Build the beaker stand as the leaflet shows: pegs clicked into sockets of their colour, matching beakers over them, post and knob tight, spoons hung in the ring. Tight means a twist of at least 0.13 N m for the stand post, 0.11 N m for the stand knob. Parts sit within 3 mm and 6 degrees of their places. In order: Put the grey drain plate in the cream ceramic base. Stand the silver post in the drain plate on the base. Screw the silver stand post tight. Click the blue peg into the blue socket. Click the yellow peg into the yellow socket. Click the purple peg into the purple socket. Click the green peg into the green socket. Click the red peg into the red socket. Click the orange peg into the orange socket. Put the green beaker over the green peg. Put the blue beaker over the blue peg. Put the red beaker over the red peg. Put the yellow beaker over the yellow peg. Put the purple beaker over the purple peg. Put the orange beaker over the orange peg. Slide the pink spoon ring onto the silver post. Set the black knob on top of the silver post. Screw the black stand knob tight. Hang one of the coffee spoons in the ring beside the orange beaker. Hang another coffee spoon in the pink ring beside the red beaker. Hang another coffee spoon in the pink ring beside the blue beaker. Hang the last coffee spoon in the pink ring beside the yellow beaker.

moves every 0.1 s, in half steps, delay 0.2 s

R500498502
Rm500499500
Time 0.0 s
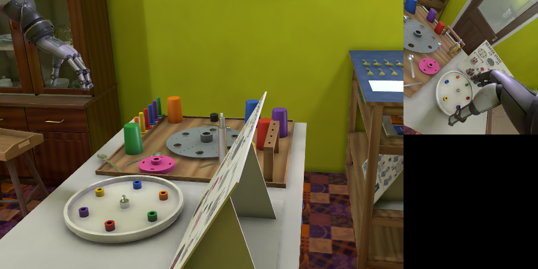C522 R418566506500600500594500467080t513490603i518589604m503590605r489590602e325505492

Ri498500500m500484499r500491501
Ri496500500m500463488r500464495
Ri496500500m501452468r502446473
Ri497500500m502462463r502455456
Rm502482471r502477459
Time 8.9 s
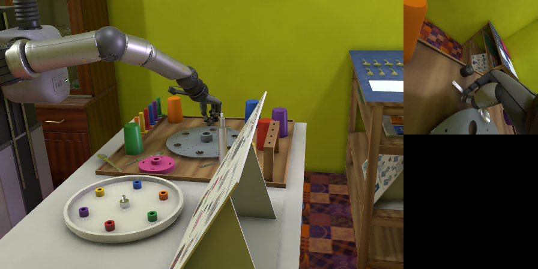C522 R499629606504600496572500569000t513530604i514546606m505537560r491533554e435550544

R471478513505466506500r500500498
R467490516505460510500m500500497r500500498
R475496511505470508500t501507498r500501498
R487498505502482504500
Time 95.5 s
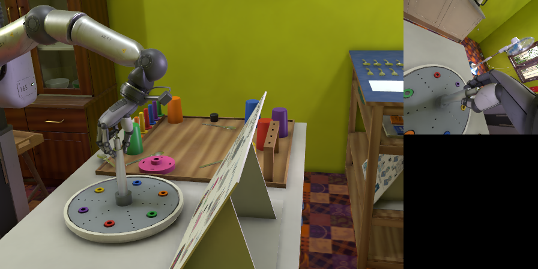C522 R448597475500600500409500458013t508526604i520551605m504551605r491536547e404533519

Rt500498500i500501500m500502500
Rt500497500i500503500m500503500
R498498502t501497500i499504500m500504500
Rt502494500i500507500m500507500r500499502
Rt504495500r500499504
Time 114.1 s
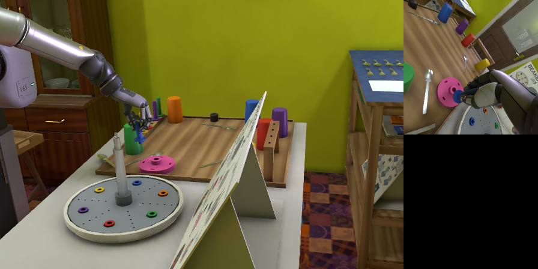C522 R451604527500600500600500493009t513529605i517550606m505550605r492534555e376523488

R504540383500512500500
R503534399498510500500
R502526425498508500500
R501516454
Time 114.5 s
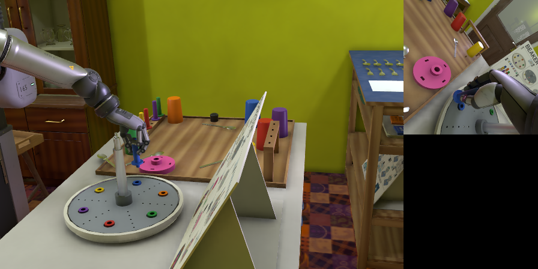C522 R451611507500600501599500486009t513529605i517550606m505550605r492534555e370530480

R502506478
hold
hold
hold
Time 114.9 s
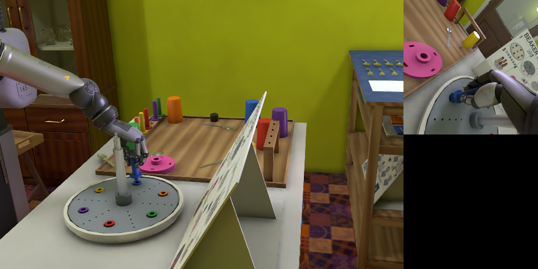C522 R451614499500600500599500484009t513529605i517550606m505550605r492534555e368532478

hold
hold
hold
R500498504
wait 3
R500500502502500504500
R502502502505500508500
R502506502505500508500
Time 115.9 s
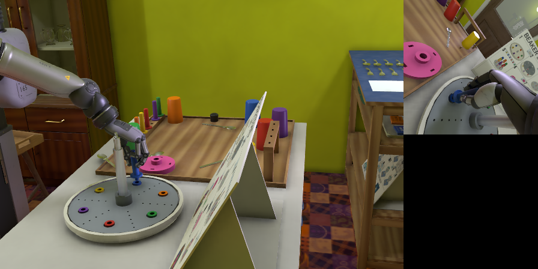C522 R452614499500600500599500484009t513529605i517550606m505550605r492534555e368532478

R502510502
R500512502
R498512502
R498510502
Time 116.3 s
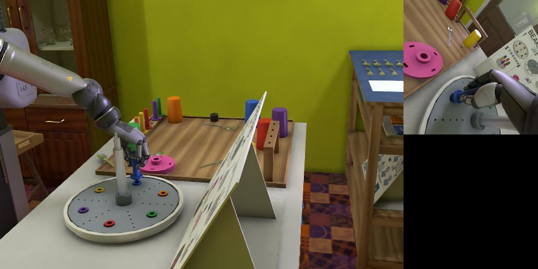C522 R452615499496600503599504484009t513529605i517550606m505550605r492534555e369532479

R498510502
R500510502t499500499m499498500
Rm499497499
Rt499500498m499496500
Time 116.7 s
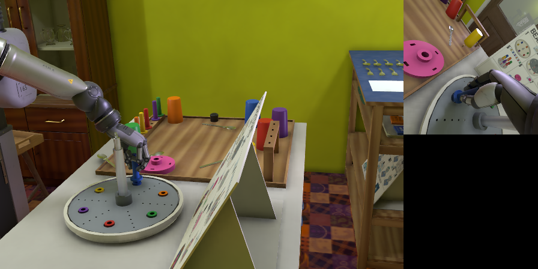C522 R452617499497600503599504484009t513529605i517550606m505550605r492534555e370533479

Rm499495499
Rt499505498
Rt500508498m499497499
R498506502498500500500
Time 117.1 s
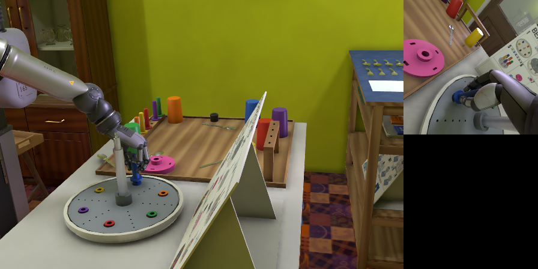C522 R452618499497600503599504484010t513526604i517548605m503548605r492534555e371533479

R500514502498500498500
R500524502496500496500
R500530502495500494500t500503501m501502499
R500534502t500504501
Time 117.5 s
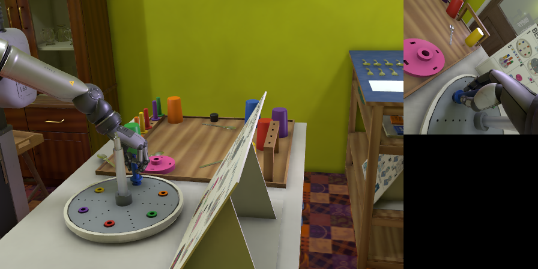C522 R452618499497600502599503484008t513527604i517548605m502548605r492534555e371533479

R498536502498500496500t499503501m501503499
R498536502t500505501m502500500
R500536500t500507499m502499500
R500538496t501510498m502496501
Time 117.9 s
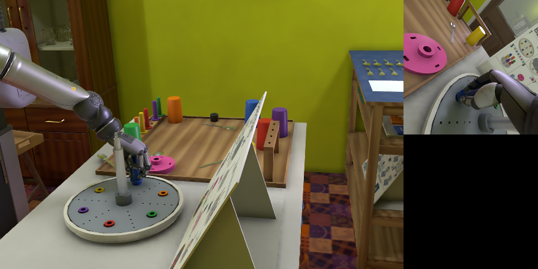C522 R452623499500600500599500484010t512526605i517548605m503551605r492534555e372536478

R500538496
R500534496
Rt500500498m499500501
R498528498t499497498
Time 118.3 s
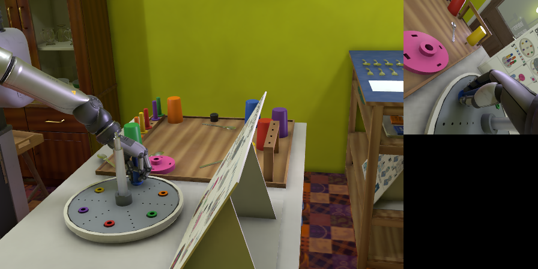C522 R452624499501600499599499484010t512525606i517547605m504549605r492534555e373538478

R498518498
R496508498t501503497m498501502
R494500499t502510497m498503502
R494496499t503513497m498504502
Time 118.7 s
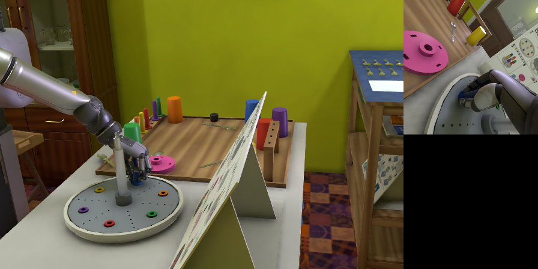C522 R453624499502600500599498484011t511522605i517545604m504547604r492534555e373538478

Rm501502501
Rt501508498i500498499
Ri500496499m502499500
Rt500506499m502497499
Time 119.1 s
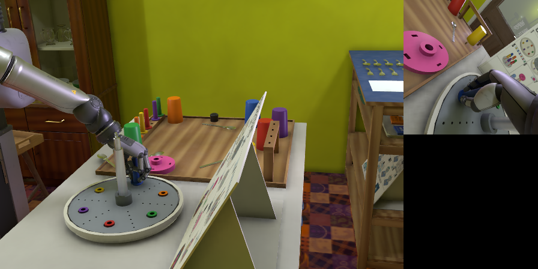C522 R452624499500600500599500484009t513527603i517548605m502550606r492534555e372537478

Rm501496498
Rt500505499i500497499m500497499
R500498500t500502499i500499500m499499500
Rt500500499i500501500m499501500
Rt500498500i499503500m500503500
R500496500t500497500i499504500m500504500
R500484502t500496500i499505500m500505500
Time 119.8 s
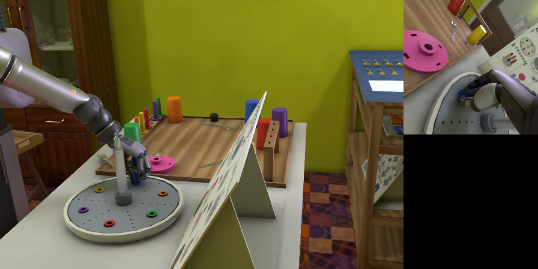C522 R452624499500600500599500484011t514526604i518549606m504551606r492534555e372537478

R499470506t499491500i501511500m500509500
R498446518500498500500t499493501i502509500m501507500
R495428533500496500500t499496501
R494420559500492500500
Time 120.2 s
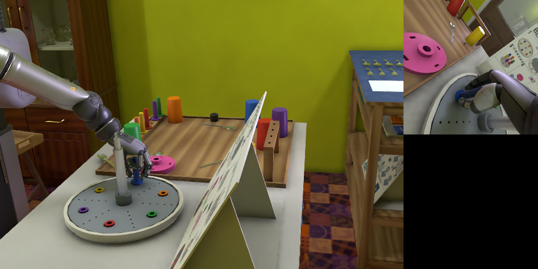C522 R452621499500600500599500484024t513520604i517557606m504558606r492534555e372536478

R489422582500490500500i501500500
R489428600500488500500
R488434610500488500500
R487446618500486502500e520462538
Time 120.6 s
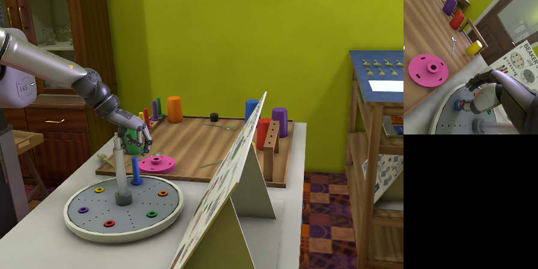C522 R451608509500600500599500488030t513518605i519561606m505561606r492534555e370528481

R485460622500486502500e529468541
R485476626500486500500
R486488630500486500500
R486496632500486500500
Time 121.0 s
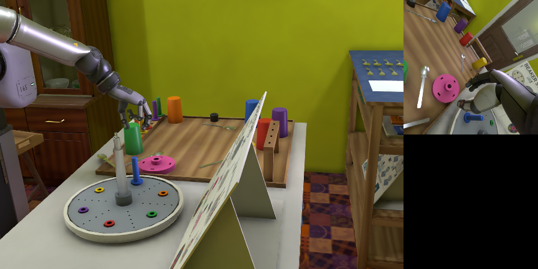C522 R449600528500600500600500496030t513518605i519560606m505561606r492534555e372521487

R484500634500486500500
R484502632502486500500
R484506632502486500500e554496575
R484512632502484500500e555502579
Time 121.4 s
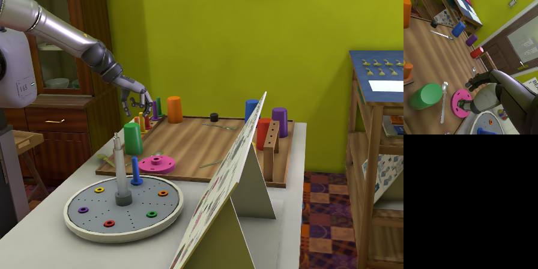C522 R447599550500600499600500504030t513518605i519560606m505561606r492534555e381517498

R484518630500484500500e555508583
R485524624500486500500
R486524614500488500500
R490520592502490500500
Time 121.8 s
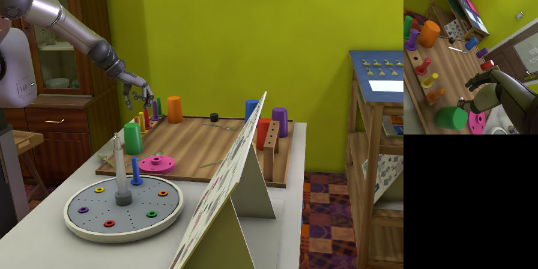C522 R445601572500600499599500513030t513518605i519560606m505561606r492534555e390516511

R491514565
R494506537502496500500
hold
R499500506
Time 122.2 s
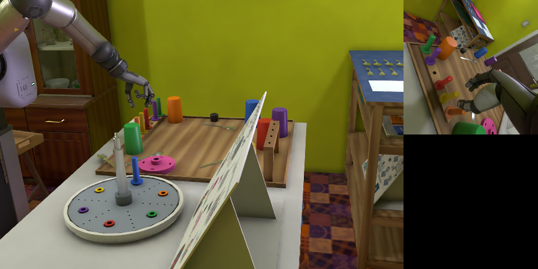C522 R444604586500600500598500517030t513518605i519560606m505561606r492534555e396518523

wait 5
R500500498
hold
hold
hold
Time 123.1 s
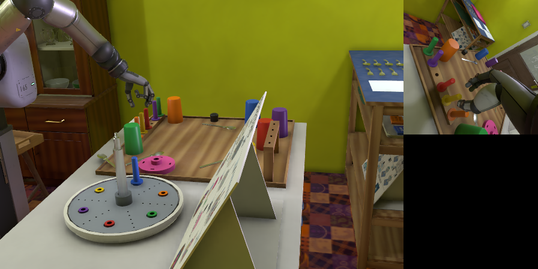C522 R443605588500600500598500518030t513518605i519560606m505561606r492534555e397519524

hold
R498508500
R498518500
R498536500
R498550500
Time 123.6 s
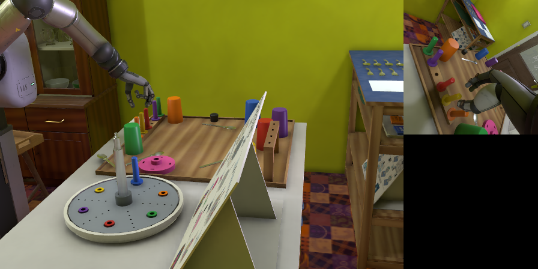C522 R443605587500600500598500518030t513518605i519560606m505561606r492534555e397519524

R498560500
R498562502
R500552500
R500538502
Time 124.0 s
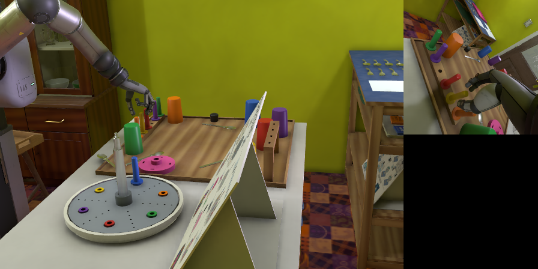C522 R443612587500600500598500518030t513518605i519560606m505561606r492534555e400523526

R500520500
hold
R498502500
hold
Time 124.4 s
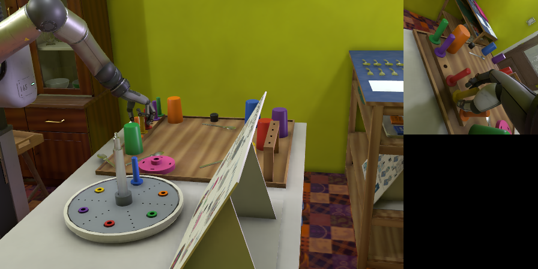C522 R443620587499600500598501518030t513518605i519560606m505561606r492534555e403527527

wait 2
Rt501511500i499496501m498496501
hold
Rm499496501
Ri499494499m500494499
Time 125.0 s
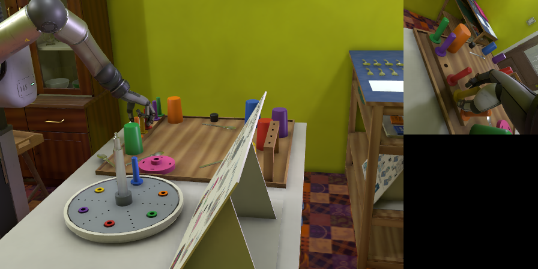C522 R443620587500600500598500518028t513519605i519560606m505560606r492534555e403527527

Ri499493499m500494499
Rm500494499
Ri500495499m500495499
Rt500500499i500494498
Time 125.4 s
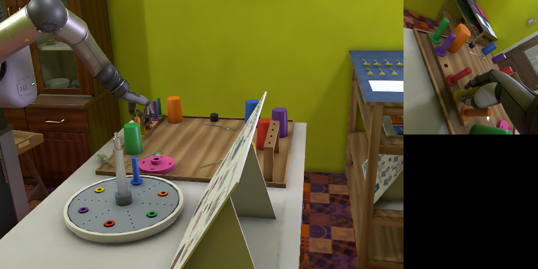C522 R443620587500600500598500518012t514528605i518553606m503554606r492534555e403527527

Ri500493498m500496499
Rt499501498m500496498
Rt499504498i499495499m500496498
Rt499507498
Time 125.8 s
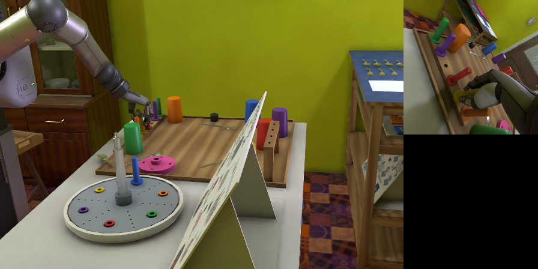C522 R443620587500600500598500518010t514527605i518549605m503549605r492534555e403527527

Rt500510499i499498500
hold
R500490500
R500478500
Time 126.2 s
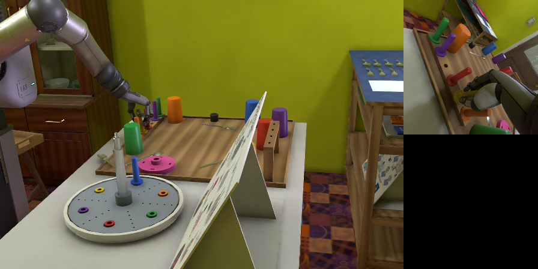C522 R443620587500600500598500518009t513526604i517548605m503548605r492534555e403527527

R500452502e483474490
R498422502e470456483
R498398498e457444478
R495384494e451440473
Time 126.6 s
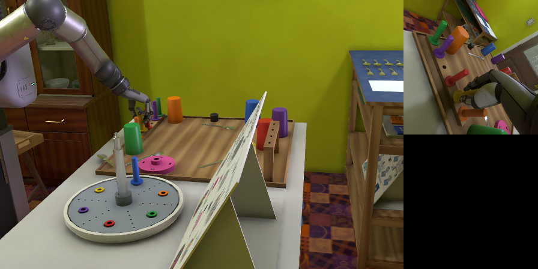C522 R443617587500600500598500518008t513528605i517549606m503549605r492534555e402525527

R493392477498504500500e448448463
R493414452498510500500
R490446423500516500500
R487474395500522500500
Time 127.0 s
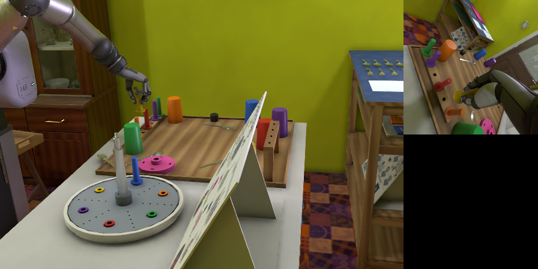C522 R443599586500600500598500518008t513528605i517549606m503549605r492534555e394516522

R483494379500524500500e449492415
R482502371500526500500e446502413
R482506369500526500500e444508413
R482510369500526500500e439512416
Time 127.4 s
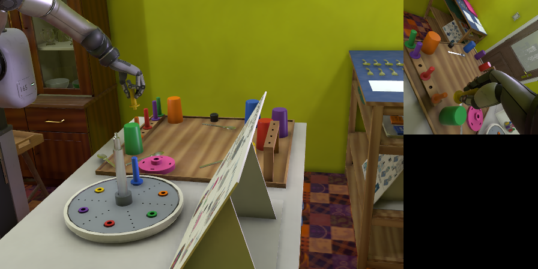C522 R441593570500600500600500507008t513528605i517549606m503549605r492534555e385512511

R482514369498526500500e437518420
R482518371498528500500e438526424
R482526373498528500500
R483536375500528500500
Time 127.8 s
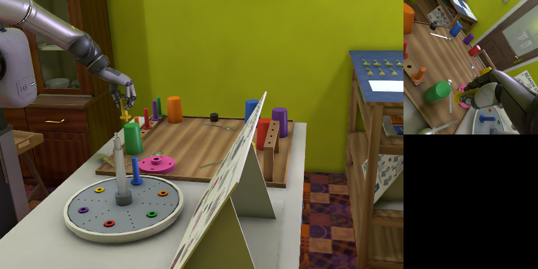C522 R438594548500600500600500492008t513528605i517549606m503549605r492534555e375514496

R483542377500526500500
R483546379498526500500
R485548379498526500500
R485548379498526500500
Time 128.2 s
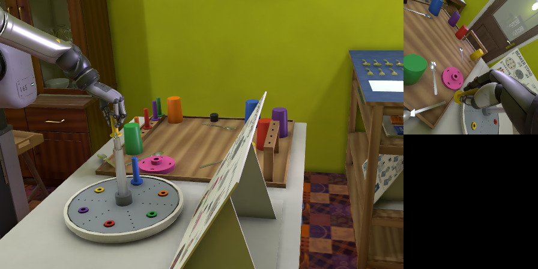C522 R435600526500600501597500476008t513528605i517549606m503549605r492534555e365520484

R485548381500526500500e447554455
R484546387500526500500e447556459
R486538403498522500500e456548468
R490528427498516500500
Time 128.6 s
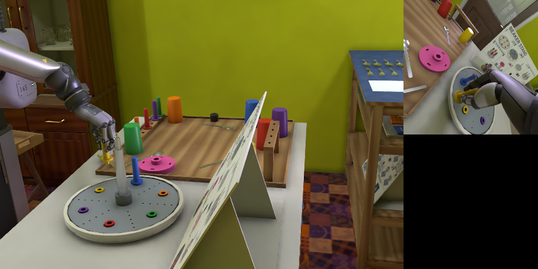C522 R432608506500600500592500462008t513528605i517549606m503549605r492534555e356528476

R493518454498510500500
R497508476
hold
hold
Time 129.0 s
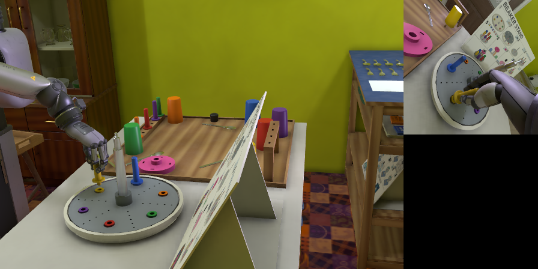C522 R430614492500600500588500452008t513528605i517549606m503549605r492534555e350535472

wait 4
R500498504
hold
hold
hold
R502502504506500503500
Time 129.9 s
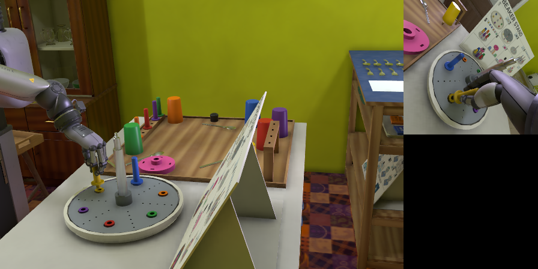C522 R430614490500600500587499451008t513528605i517549606m503549605r492534555e349536471

R504504504513500507500
R504508504513500505500
R502510502
R500512502
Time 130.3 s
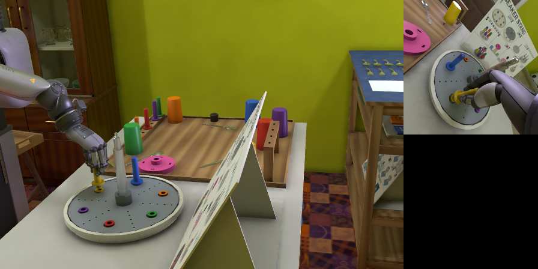C522 R430615491498600504587503451008t513528605i517549606m503549605r492534555e350535472

R500512502
R500512502
R500510502
Rt499501499i501502500m501500500
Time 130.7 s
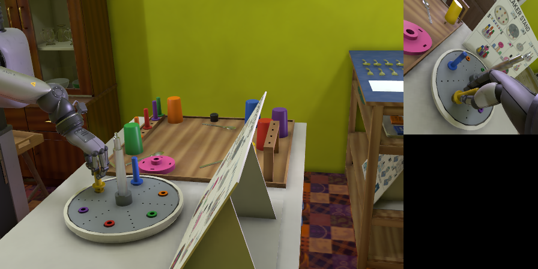C522 R431617491498600506587505451008t513528605i517549606m503549605r492534555e350536471

Rt499502498i502504500m501500501
hold
Rt499504498i501502500m501499501
Rt499504498i499498499m501497499
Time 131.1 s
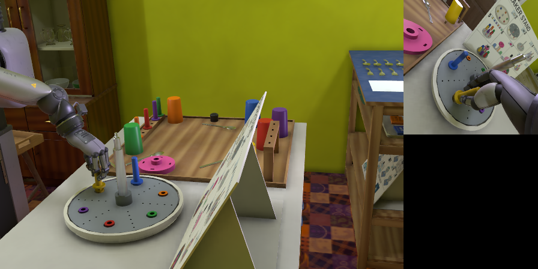C522 R431618491498600506587505451010t513528604i518551606m504550606r492534555e351536471

Rt499504499m500496498
R500506502498500500500
R498514502496500498500
R498522500492500499500
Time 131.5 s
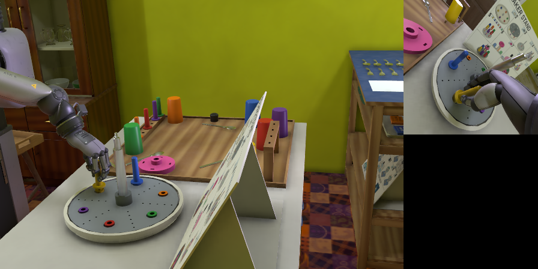C522 R431618491498600506587505451010t513528604i518551605m504550606r492534555e351537471

R498528502490500497500
R498532502
R498536502t499501501i500496500m499499500
R498536502t499502502m499498500
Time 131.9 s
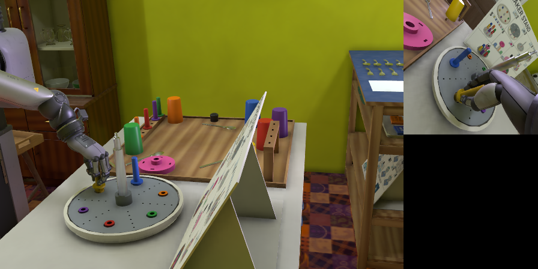C522 R430621491499600502587501451010t513528604i518551605m504550605r492534555e353537471

R500536502t499503502m499498500
R498538500t500506500i499497499
R496538498t501509498
Rt501506498i500499500m501501501
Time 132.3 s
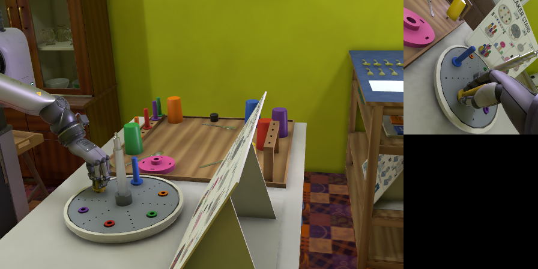C522 R431624491501600500587499451010t511526606i518548605m503548605r492534555e355539471

hold
R496526498500500504500
R496516500t502505497m501502501
R494508501t502505497m501503501
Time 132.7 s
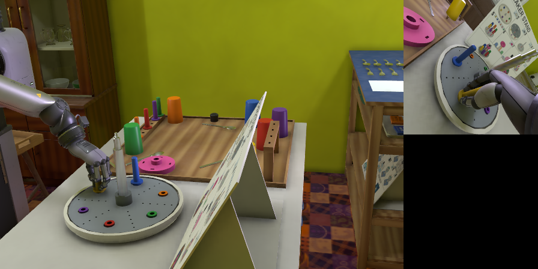C522 R431624491502600500587498451010t511525606i518547605m503548605r492534555e355539471

R496500500m501504502
R496496500t503510496i500499500
Rt503512497m499502502
Rm498501501
